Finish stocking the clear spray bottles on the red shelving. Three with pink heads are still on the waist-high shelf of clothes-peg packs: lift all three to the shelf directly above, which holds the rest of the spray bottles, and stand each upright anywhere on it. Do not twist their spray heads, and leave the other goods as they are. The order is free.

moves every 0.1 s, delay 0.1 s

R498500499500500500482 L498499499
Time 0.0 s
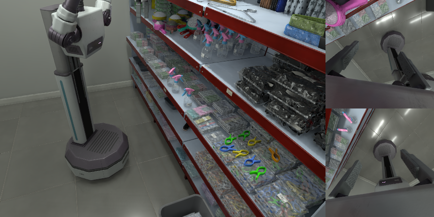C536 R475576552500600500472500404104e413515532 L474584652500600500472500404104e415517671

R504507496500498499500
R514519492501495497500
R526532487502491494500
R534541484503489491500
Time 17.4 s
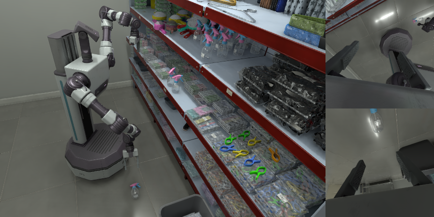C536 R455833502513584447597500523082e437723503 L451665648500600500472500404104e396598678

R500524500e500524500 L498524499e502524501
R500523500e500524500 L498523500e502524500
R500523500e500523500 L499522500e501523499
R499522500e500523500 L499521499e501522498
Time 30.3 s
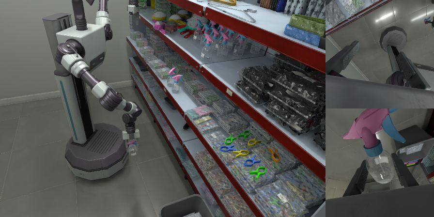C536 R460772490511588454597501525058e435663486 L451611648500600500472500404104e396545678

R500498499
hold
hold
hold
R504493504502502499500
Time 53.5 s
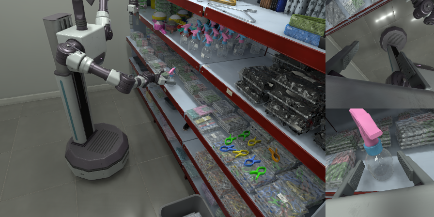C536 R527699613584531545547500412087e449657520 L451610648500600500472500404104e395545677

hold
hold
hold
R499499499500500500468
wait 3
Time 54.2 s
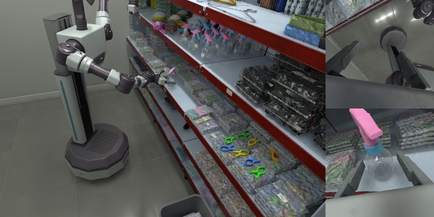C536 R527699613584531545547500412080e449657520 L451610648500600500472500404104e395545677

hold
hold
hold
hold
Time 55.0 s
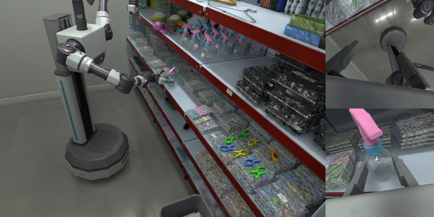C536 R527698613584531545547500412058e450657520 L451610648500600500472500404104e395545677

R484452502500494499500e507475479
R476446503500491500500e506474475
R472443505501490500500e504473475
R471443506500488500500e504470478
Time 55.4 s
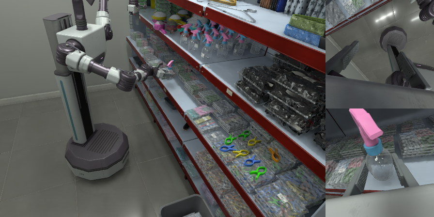C536 R522682614581531550553499415058e452648513 L451610648500600500472500404104e395545677

R473442507500487500500e504468482
R476441509500488500500e506462488
R480441511500489500500
R484439512500492500500
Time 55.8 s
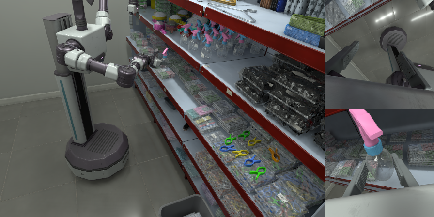C536 R511660616572531562565499424058e454636505 L451610648500600500472500404104e395545677

R488440513500495501500e507455509
R491439513e506451515
R493439514500499500500e503450517
R494440514e501453519
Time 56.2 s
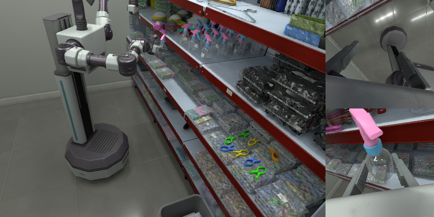C536 R507637621567531568571500430058e457618508 L451610648500600500472500404104e395545677

R496440515e499454522
R507446516500501500500e498461526
R520454519e498469530
R534472520500502500500e499482531
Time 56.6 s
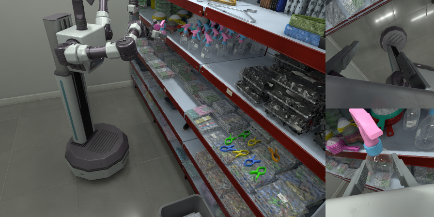C536 R505617626566531568572500430058e456600516 L451610648500600500472500404104e396545677

R542488518500503499500
R543500514500503499500
R539504511501503499500
R532507509
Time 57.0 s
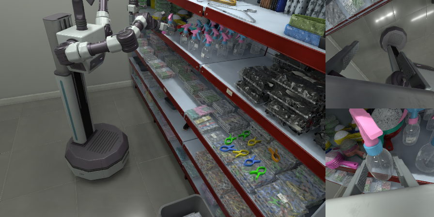C536 R521608635569532566569500428058e455596528 L451610648500600500472500404104e396545677

R525510507
R517513505500501499500
R511516502
R505513501
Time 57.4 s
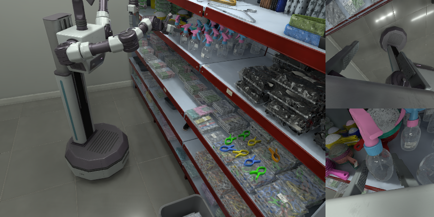C536 R532612639570531564568500427058e456599536 L451610648500600500472500404104e395545677

R502509499
R499504499
hold
hold
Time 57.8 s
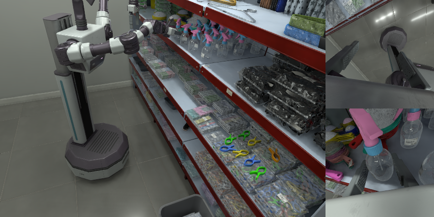C536 R534616639570531564567500426058e456602537 L451610648500600500472500404104e395545677

R498499499
hold
R498499499500500500529
hold
hold
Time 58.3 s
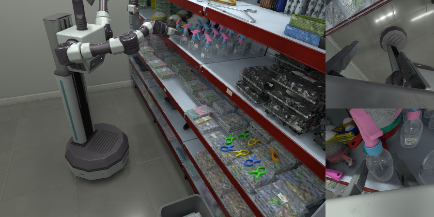C536 R533616639570531564567500426062e456602537 L451610648500600500472500404104e395545677

hold
hold
hold
R496499497
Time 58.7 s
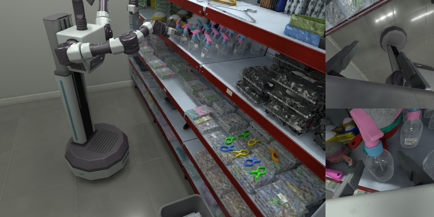C536 R533616639570531564567500426087e456602537 L451610648500600500472500404104e395545677

R492498494
R485497488e500497484
R478496482
R472495476
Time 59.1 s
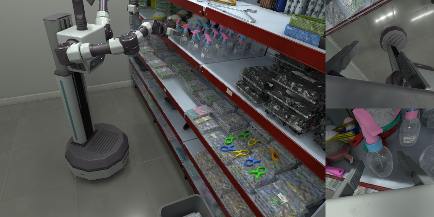C536 R530616636570531564567500426087e457602533 L451610648500600500472500404104e395545677

R467495472
R466496472
R469496475e496496471
R476497480
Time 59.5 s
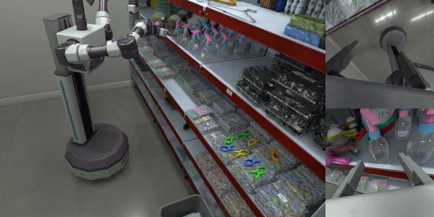C536 R519614626571530564567500426087e457602520 L451610648500600500472500404104e395545677

R482497485
R489498491
R494499496
hold
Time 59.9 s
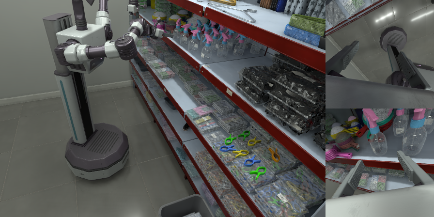C536 R513613620570531564567500426087e455600513 L451610648500600500472500404104e395545677

hold
hold
hold
hold
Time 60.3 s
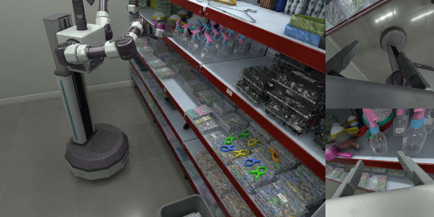C536 R513614620570531564567500426087e455600513 L451610648500600500472500404104e395545677

hold
hold
hold
hold
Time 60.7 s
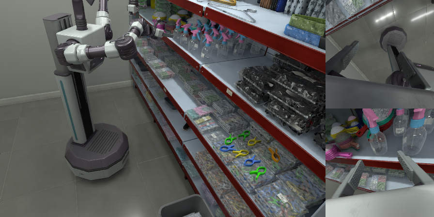C536 R513614620570531564567500426087e455600513 L451610648500600500472500404104e395545677

done
